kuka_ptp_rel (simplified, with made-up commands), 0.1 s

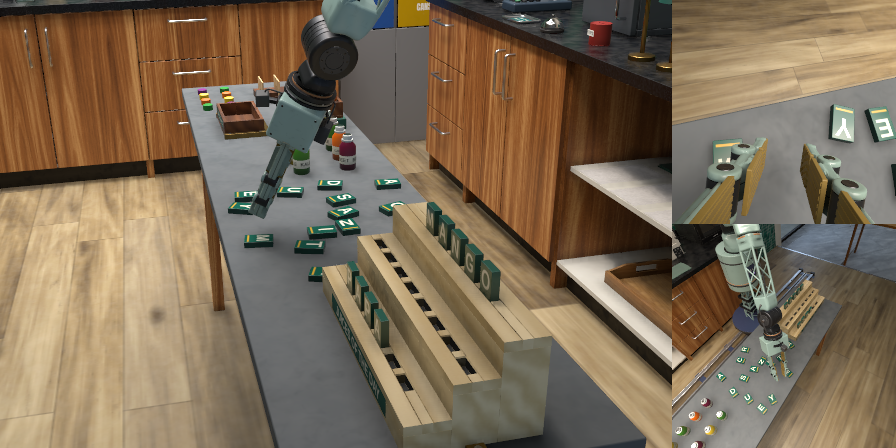R joints 36 59 89 -40 6 25, 839 -623 71, 32 -33 -89, -42 -89 18, 40. Torso joints 226. Camera 1035 858 642, -20 -90 -39, -97 23 -2

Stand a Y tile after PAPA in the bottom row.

PTP_REL {A1 1.77, A2 0.94, A3 -0.79, A4 -4.99, A5 -3.82, A6 4.89}
